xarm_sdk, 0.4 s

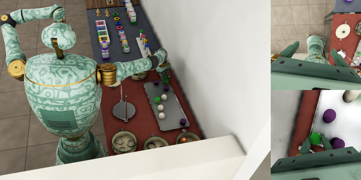R 461 -607 813, -24 -24 -94, -70 71 0, 36. L 403 86 1166, 0 0 -100, 0 -100 0, 110. Base. Camera -970 -428 2134, 70 2 -71, 5 -100 2
right.set_servo_cartesian([461.1, -607.4, 813.4, -180.0, -19.7, -135.5])
right.set_gripper_position(281)
left.set_servo_cartesian([403.2, 86.0, 1166.4, 179.8, -0.1, 0.0])
left.set_gripper_position(850)
base.move(0.0, 0.0, 0.0)

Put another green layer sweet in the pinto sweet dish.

right.set_servo_cartesian([461.7, -606.6, 824.8, -180.0, -19.7, -135.5])
right.set_gripper_position(273)
